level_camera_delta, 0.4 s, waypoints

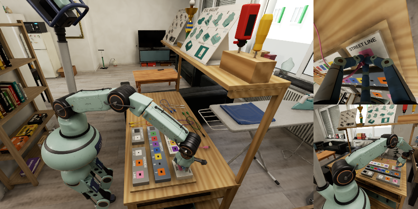R 144 686 532, 1 95 32, -76 22 -62, 4, tips 0 -13 145, 4 2 142, -11 6 145. Base. Camera 1580, 0 50 87, 100 0 0

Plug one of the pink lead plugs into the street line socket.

R501504494498500499506t499522486i488494492m524480478 B500500500
